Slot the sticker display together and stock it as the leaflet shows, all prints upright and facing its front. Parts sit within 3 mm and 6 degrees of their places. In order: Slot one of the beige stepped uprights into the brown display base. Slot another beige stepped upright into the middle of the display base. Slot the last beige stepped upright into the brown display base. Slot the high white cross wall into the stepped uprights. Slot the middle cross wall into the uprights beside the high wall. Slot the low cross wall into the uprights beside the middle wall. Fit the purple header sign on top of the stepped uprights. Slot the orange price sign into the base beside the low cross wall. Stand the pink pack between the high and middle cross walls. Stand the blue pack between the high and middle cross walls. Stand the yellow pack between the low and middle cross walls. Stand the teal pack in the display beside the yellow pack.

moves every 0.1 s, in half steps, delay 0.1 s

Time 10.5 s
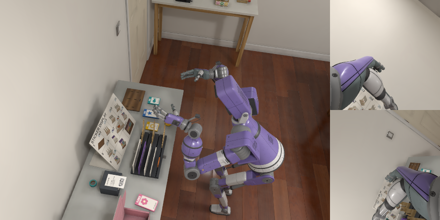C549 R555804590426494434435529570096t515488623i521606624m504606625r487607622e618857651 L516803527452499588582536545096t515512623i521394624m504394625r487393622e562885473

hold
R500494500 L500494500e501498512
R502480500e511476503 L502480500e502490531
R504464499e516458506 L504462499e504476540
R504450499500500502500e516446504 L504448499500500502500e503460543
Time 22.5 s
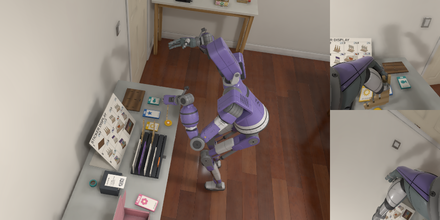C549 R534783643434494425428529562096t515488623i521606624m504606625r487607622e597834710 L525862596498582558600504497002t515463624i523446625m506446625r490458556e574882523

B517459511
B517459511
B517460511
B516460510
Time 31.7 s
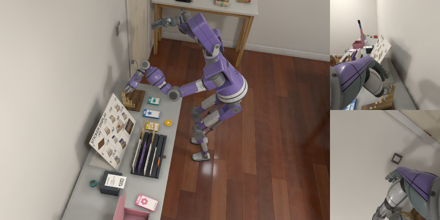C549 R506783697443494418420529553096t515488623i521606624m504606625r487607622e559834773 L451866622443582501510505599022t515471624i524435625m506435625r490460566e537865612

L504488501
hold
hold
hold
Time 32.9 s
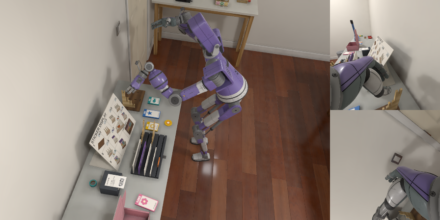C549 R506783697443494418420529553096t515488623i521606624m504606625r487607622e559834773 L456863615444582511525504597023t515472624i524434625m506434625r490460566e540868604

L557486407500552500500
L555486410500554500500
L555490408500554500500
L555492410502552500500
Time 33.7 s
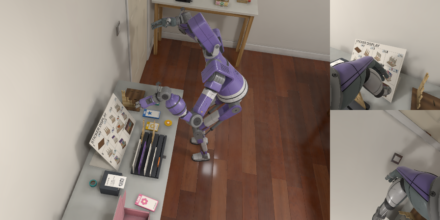C549 R506783697443494418420529553096t515488623i521606624m504606625r487607622e559834773 L481860578467583546585505552024t515472624i524434625m506434625r490460566e570874563

L552510413502554500500
L552512413502554500500
L552514413502554500500
L551512417500552500500
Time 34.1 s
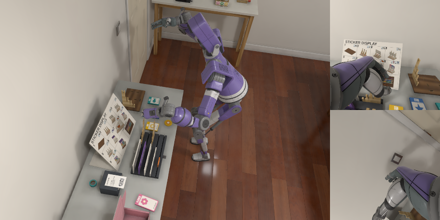C549 R506783697443494418420529553096t515488623i521606624m504606625r487607622e559834773 L493862560487582556598504517024t515472624i524434625m506434625r490460566e580869553

L544510429500544500500
L534508446500534500500
L519506468498520500500
L507502488498508499500
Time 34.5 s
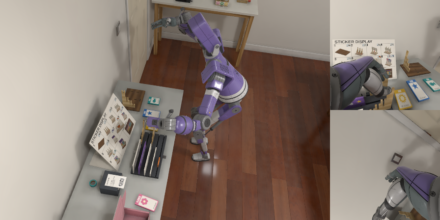C549 R506783697443494418421529553096t515488623i521606624m504606625r487607622e559834773 L502864547503581558599505488024t515472624i524434625m506434625r490460566e580862548

hold
hold
L500502500500500500500
hold
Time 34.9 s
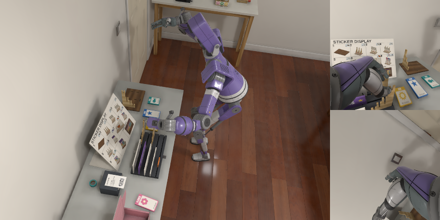C549 R506783697443494418421529553096t515488623i521606624m504606625r487607622e559834773 L502864546505582557599504486024t515472624i524434625m506434625r490460566e580860547

hold
hold
L500520508
L502540516
L501552518
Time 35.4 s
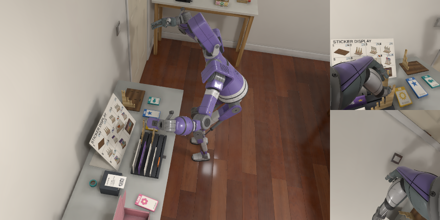C549 R506783697443494418421529553096t515488623i521606624m504606625r487607622e559834773 L503865547504582557599504486024t515472624i524434625m506434625r490460566e580861547

L502550518
L502546516
L502542514t500497500i500502500m500503500
L501528510t500495500i500504500m500505500
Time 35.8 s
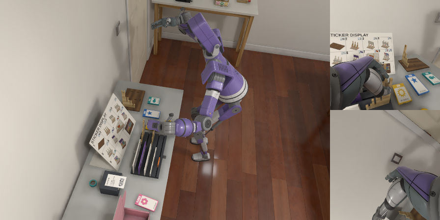C549 R506783697443494418421529553096t515488623i521606624m504606625r487607622e559834773 L503876550504582557599504486024t515472624i524434625m506434625r490460566e583867550

L499512504i500504500
Lt500499500i500501500m500501500
Lt500495498i500502499m500502499r500500499
Lt500496500i500504500m500504500r500500501
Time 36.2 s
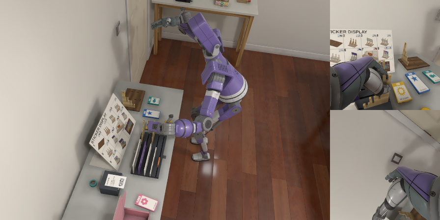C549 R506783697443494418421529553096t515488623i521606624m504606625r487607622e559834773 L503879552504582557599504486015t515468624i524437625m506438625r490460566e584869551

Lr500500501
Li500503501m500504501
Lt500497500i500504500m500505500
Lt500496500i500505500m500505500r500500499
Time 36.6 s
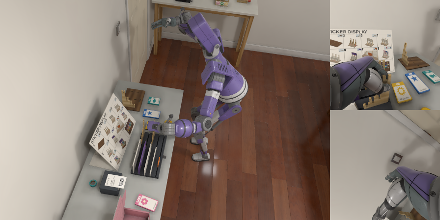C549 R506783697443494418421529553096t515488623i521606624m504606625r487607622e559834773 L503879552504582557599504486008t515464624i524441625m506442625r490460567e584869551

Lt500496500i500506500m500506500
Lt500501500i500505500m500500499
Lt500496498i500501499m500502498
Lt501490497i499502499m500504498r500500498
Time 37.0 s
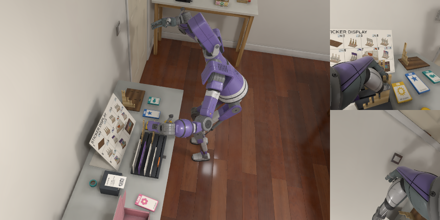C549 R506783697443494418421529553096t515488623i521606624m504606625r487607622e559834773 L503879552504582557599504486003t515464625i524446626m507446626r490460566e584869551

Lt501486496i499503498m499506498r500500497
Lt501487496i499505498r500500497
Li499506498m499507497r500500497
Lr500500497
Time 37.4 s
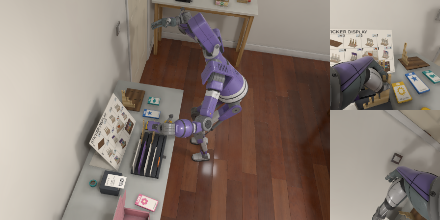C549 R506783697443494418421529553096t515488623i521606624m504606625r487607622e559834773 L503879552504582557599504486002t515462624i524445626m506446626r490460563e584869551

Li498506498
Lr500499497
L500498502
L500478502
L500458506500498500500r500499498e491492498
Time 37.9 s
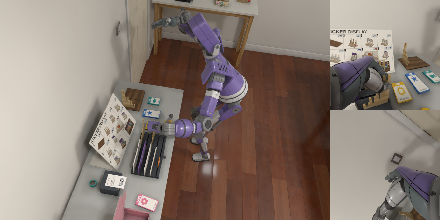C549 R506783697443494418421529553096t515488623i521606624m504606625r487607622e559834773 L503879552504582557599504486002t515462624i523446626m506446626r490459559e584869551

L495450530500486500500
L492454558500472500500
L490456581500460500500r500499499
L488454592500454502500
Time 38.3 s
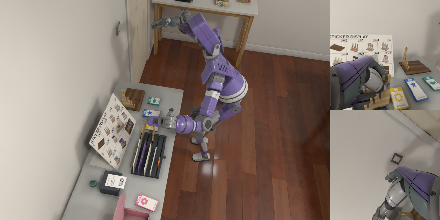C549 R506783697443494418421529553096t515488623i521606624m504606625r487607622e559834773 L502870558499582557600504496001t515462624i523446626m506446626r490458557e584870552

L485456597500452502500e500528523
L484458599502452500500e481518521
L479462598502452500500e462508522
L476466601502452500500e444500524
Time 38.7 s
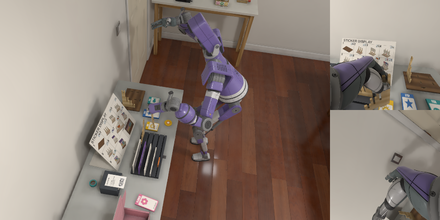C549 R506783697443494418421529553096t515488623i521606624m504606625r487607622e559834773 L498862577480582553596504529001t515462624i523446626m506446626r490457556e585876556

L469478597502454501500e428498535
L461486597502452501500e412498551
L451498593500454502500
L445508590500456500500
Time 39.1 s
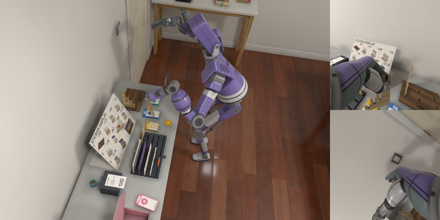C549 R506783697443494418421529553096t515488623i521606624m504606625r487607622e559834773 L491857597463582544580504559001t515462624i523446626m506446626r490457556e570876563

L439520586500458500500
L435528578500462500500
L433532577500462500500
L432532575500464502500
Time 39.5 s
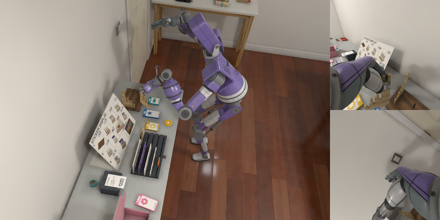C549 R506783697443494418421529553096t515488623i521606624m504606625r487607622e559834773 L477860614452582531559504581001t515462624i523446626m506446626r490457556e553875581

L432534575500464502500
L432536575500464500500e459476597
L430536575500464500500e460464601
L433532571500466500500e463458600
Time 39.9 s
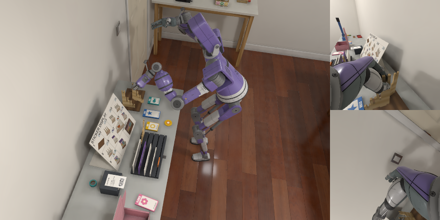C549 R506783697443494418421529553096t515488623i521606624m504606625r487607622e559834773 L463867629445582518536504593001t515462624i523446626m506446626r490457556e543872602

L443530562500470500500e468452586
L457524548500478500500e475452564
L475514525500488502500e481464530
L490508509e490484509
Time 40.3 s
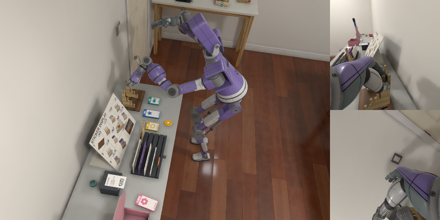C549 R506783697443494418421529553096t515488623i521606624m504606625r487607622e559834773 L451872641443582505515505599001t515462624i523446626m506446626r490457556e536863619

L498502499500498500500e496494499
hold
hold
L498510500497500495500
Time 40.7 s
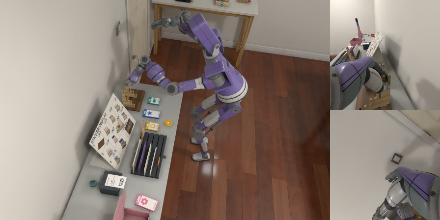C549 R506783697443494418421529553096t515488623i521606624m504606625r487607622e559834773 L449873642442582503513505599001t515462624i523446626m506446626r490457556e535860620

L496520499494500491500e495488503
L498518499t500489496m500507496e493488498
L500508498498500499500e496492491
Le496494493
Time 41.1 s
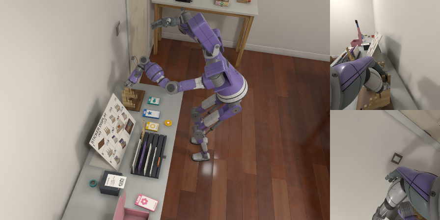C549 R506783697443494418421529553096t515488623i521606624m504606625r487607622e559834773 L449876642445584501513507599001t515462624i523446626m506446626r490457556e534859620

L500502500
hold
hold
hold
